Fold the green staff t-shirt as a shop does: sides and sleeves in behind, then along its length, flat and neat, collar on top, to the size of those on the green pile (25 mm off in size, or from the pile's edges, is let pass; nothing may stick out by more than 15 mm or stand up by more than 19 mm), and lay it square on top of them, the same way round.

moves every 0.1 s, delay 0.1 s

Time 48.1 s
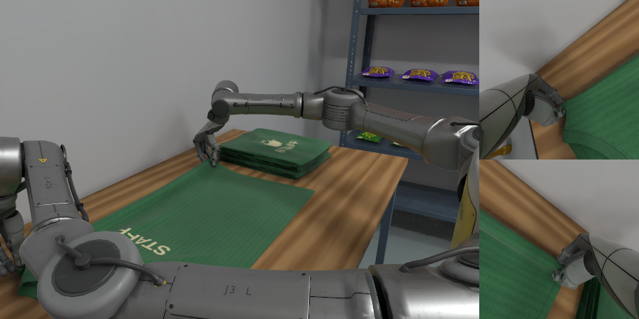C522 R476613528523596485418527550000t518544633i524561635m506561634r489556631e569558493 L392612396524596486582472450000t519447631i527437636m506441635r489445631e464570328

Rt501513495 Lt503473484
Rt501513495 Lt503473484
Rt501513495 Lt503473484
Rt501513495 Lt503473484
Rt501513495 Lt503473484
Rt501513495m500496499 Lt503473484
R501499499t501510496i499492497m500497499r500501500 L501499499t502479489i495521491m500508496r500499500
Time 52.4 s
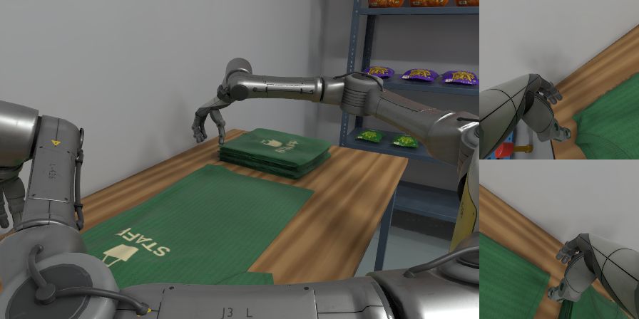C522 R477591528504600498415504552062t512512634i525590635m507590635r489591631e583550498 L395591394503600497586496448062t512488634i525410636m507410635r488409632e462566313

R528482483501500502500t499496500i500504500m500504500r500504500 L529482482t499504500i500496500m500496500r500496500
R528484482501500502500r500502500 L530484482501500501500
R528489482i500502500m500502500r500502500 L530490482501500501500i500498500
R529493482500500501500 L530494482e504499474
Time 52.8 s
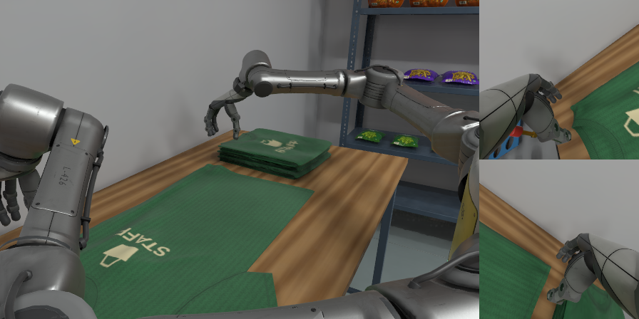C522 R488584521500600501415500552071t512508634i525594635m507594635r489595631e597546502 L407584388499600500586500448070t512492634i525406636m507406635r488405632e463566300

R529496481 L531496482500501500500
R530497481500499501500 L531496482500501500500
R530497481 L531498481501500500500
R531498481 L531498481
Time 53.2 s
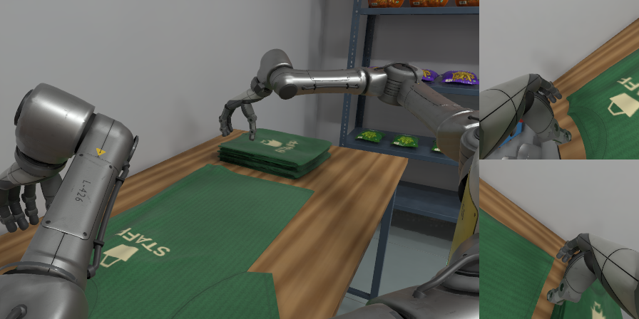C522 R500583513498600502414498552071t511507634i525594635m507595635r489595631e610544504 L419582380498600501585502448071t511493634i525406636m507406635r488405632e465566288

R531498480500500500500 L532499481
R531498480500500501500e528492498 L532498481500500500500
R532498480 L533499480
R533498479 L533498480
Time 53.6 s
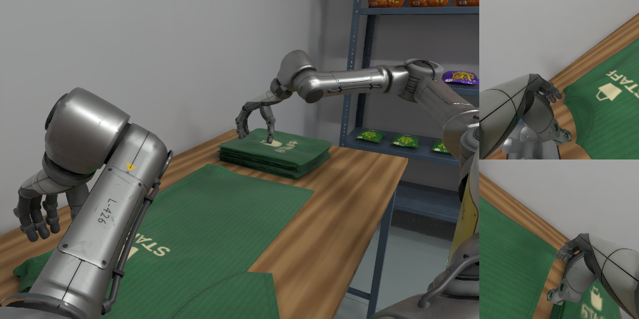C522 R512583505497600502415496552071t511507634i525594635m507595635r489595631e623542504 L432582373496600502586504448071t511493634i525406636m507406635r488405632e468566277

R531499480 L530499481
R527499483 L527499483
R521499487 L521500487
R515499490 L515500491
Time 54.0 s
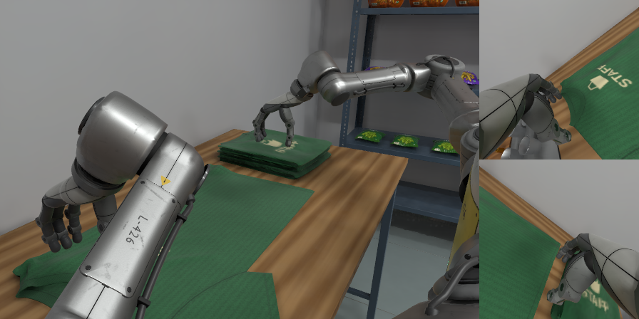C522 R524582498497600502415496552071t511507634i525594635m507595635r489595631e635539502 L444582365496600502586504448071t511493634i525406636m507406635r488405632e472564268

R508499494 L509500495
R504499498500500500500
hold
hold
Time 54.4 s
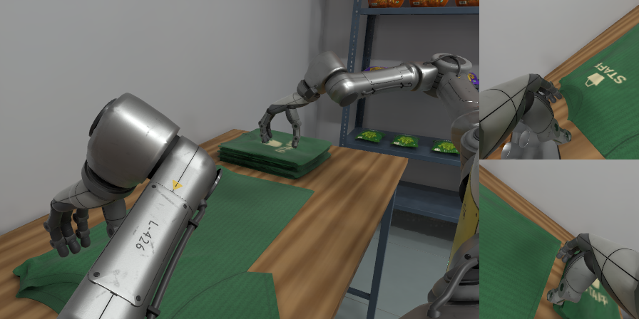C522 R527582496497600502415496552071t511507634i525594635m507595635r489595631e639538501 L447582364497600502586503448071t511493634i525406636m507406635r488405632e473563265

R501502499 L501502500
R501506499 L502506500
R501512500 L503511501
R502516501e499504501 L504515502e501506499
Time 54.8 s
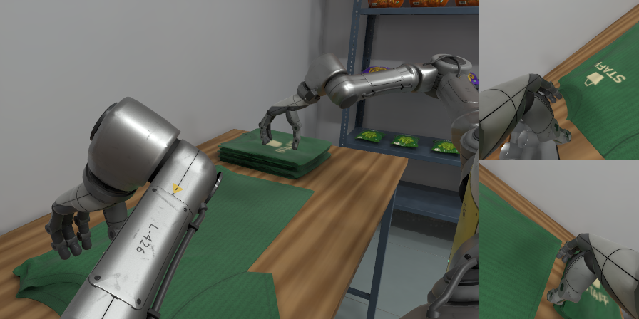C522 R527584496497600502415496552071t511507634i525594635m507595635r489595631e639539501 L448584364497600502586503448071t511493634i525406636m507406635r488405632e473564265

R502519501 L504519502
R503521500 L504521502
R502523500 L504523502
R502523500 L503523502
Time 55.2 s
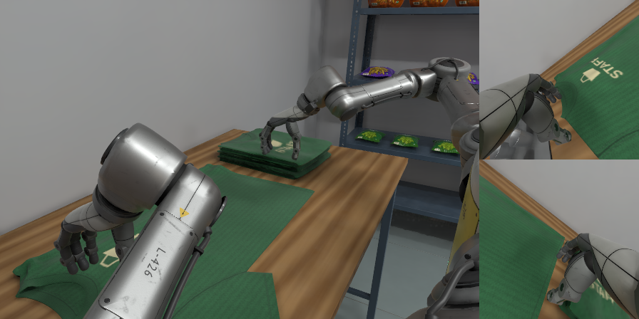C522 R528593496497600502415497552071t511507634i525594635m507595635r489595631e639541501 L449592365497600501586503448071t511493634i525406636m507406635r488405632e473567265

R502522500 L503522501
R502522500 L503522501
R501522501 L502523501
R501523501 L502523501
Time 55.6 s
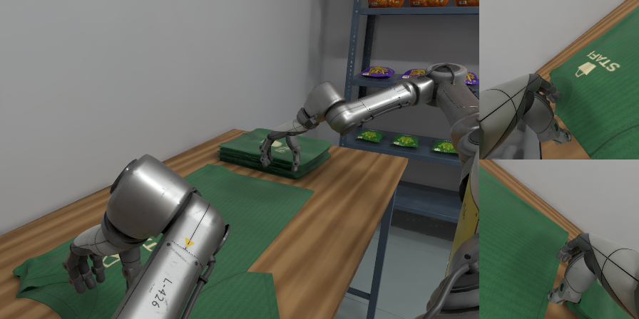C522 R528602497497600502414497552071t511507634i525594635m507595635r489595631e639544502 L450602366497600502586503448071t511493634i525406636m507406635r488405632e474573265

R501522500 L502523501
R501521500 L502522501
R501520500 L501520500
R501518500 L501518499
